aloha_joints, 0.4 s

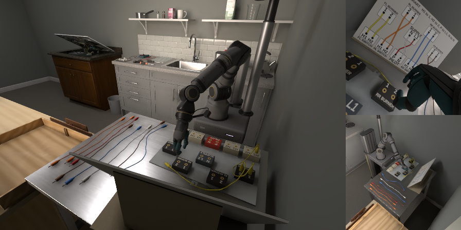R joints -46 27 -61 107 60 34 -43, 545 -7 189, 0 11 -99, 100 -6 -1, 12, tips 14 23 91, 14 57 91, 6 37 62. Torso joints 547. Base. Camera 1004 188 621, -78 -40 -49, -47 88 1
[-0.801, 0.463, -1.061, 1.871, 1.046, 0.586, -0.756, 0.14, 0.014, 0.023, 0.091, 0.014, 0.057, 0.091, 0.006, 0.037, 0.062, 0.547, 0.000, 0.000, 0.000]

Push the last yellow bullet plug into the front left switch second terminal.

[-0.823, 0.729, -1.141, 1.779, 0.914, 0.467, -0.576, 0.15, 0.014, 0.022, 0.091, 0.014, 0.056, 0.091, 0.006, 0.037, 0.062, 0.548, 0.000, 0.000, 0.000]
